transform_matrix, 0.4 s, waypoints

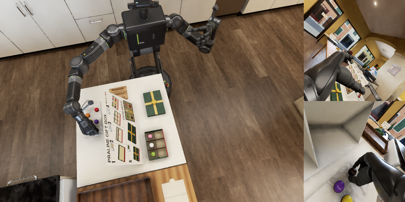R 643 -475 875, 3 10 -99, 95 31 6, 14, tips 15 27 125, 15 68 126, 7 43 74, -10 40 66, -21 39 59. L 358 225 1232, 9 -99 5, -96 -10 -25, 96, tips 15 12 123, 21 -106 124, 4 -106 125, -13 -107 122, -28 -104 102. Base. Camera 1036 -151 1940, -43 7 -90, 23 97 -4
right matrix: -0.313 0.949 0.028 0.643 0.946 0.309 0.101 -0.475 0.087 0.058 -0.994 0.875; gripper: 0.014; thumb: 0.015 0.027 0.125; index: 0.015 0.068 0.126; middle: 0.007 0.043 0.074; ring: -0.010 0.040 0.066; little: -0.021 0.039 0.059
left matrix: -0.253 -0.964 0.087 0.358 0.031 -0.097 -0.995 0.225 0.967 -0.249 0.054 1.232; gripper: 0.096; thumb: 0.015 0.012 0.123; index: 0.021 -0.106 0.124; middle: 0.004 -0.106 0.125; ring: -0.013 -0.107 0.122; little: -0.028 -0.104 0.102
base: 0.000 0.000 0.000

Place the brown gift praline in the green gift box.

right matrix: -0.313 0.949 0.028 0.644 0.946 0.309 0.101 -0.476 0.087 0.058 -0.994 0.878; gripper: 0.000; thumb: 0.016 0.035 0.123; index: 0.016 0.060 0.124; middle: 0.007 0.043 0.071; ring: -0.010 0.040 0.063; little: -0.021 0.039 0.057
left matrix: -0.253 -0.963 0.086 0.358 0.030 -0.097 -0.995 0.225 0.967 -0.249 0.054 1.232
